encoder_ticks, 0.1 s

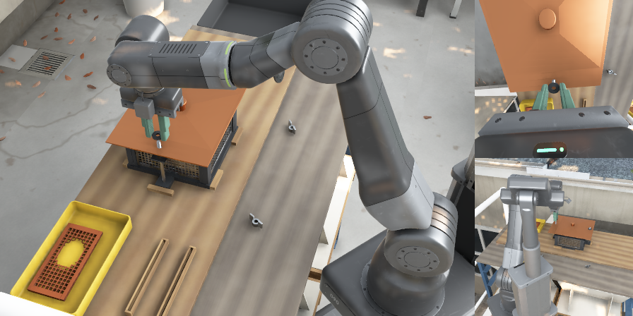R joints 52 35 68 0 77 90, 342 -470 1027, 0 0 -100, -61 79 0, 23. Torso joints 418. Camera 689 357 1894, -37 -57 -73, -83 55 -1
2642,2443,2824,2048,2927,3071,23,418

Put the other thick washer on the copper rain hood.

2642,2450,2840,2048,2902,3072,0,418
